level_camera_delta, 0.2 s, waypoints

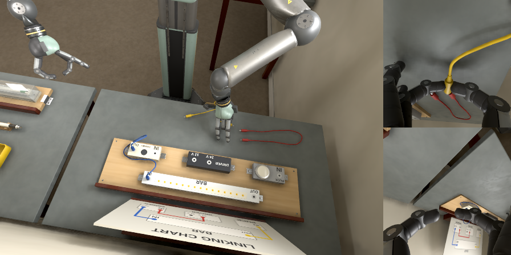R -463 659 540, 24 84 -49, 82 10 57, 22, tips 0 -21 129, 23 103 129, 0 19 131, -23 103 129. L 225 839 447, 33 92 -22, 42 6 90, 6, tips 0 14 129, 23 -77 145, 0 -9 131, -23 -78 145. Base. Camera 1722, 6 89 46, 100 -6 0

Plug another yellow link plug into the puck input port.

R500500500500500500501t500500500i500500500m500500500r500500500 L495502491500515501494t500490493i500500500m500517488r500500500 B500500500
